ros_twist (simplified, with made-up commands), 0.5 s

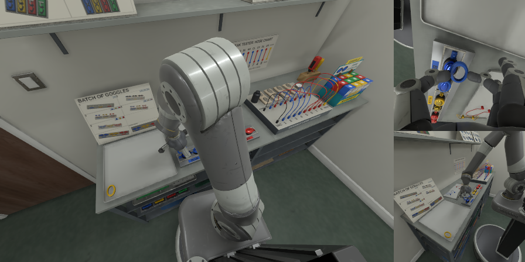R 444 122 891, 11 -14 -98, 91 42 4, 34, tips 0 -30 158, 30 96 176, 0 27 160, -30 97 176. Base. Camera 13 139 1592, 61 -15 -78, -24 -97 0

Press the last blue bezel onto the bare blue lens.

twist: {linear: {x: -0.030, y: -0.037, z: -0.019}, angular: {x: 0.01, y: 0.00, z: -0.50}}
gripper: {position: 0.019}
thumb: {thumb_x: 0.000, thumb_y: 0.000, thumb_z: 0.000}
index: {index_x: 0.000, index_y: 0.000, index_z: 0.000}
middle: {middle_x: 0.000, middle_y: 0.000, middle_z: 0.000}
ring: {ring_x: 0.000, ring_y: 0.000, ring_z: 0.000}
cmd_vel: {linear: {x: 0.000, y: 0.000}, angular: {z: 0.000}}
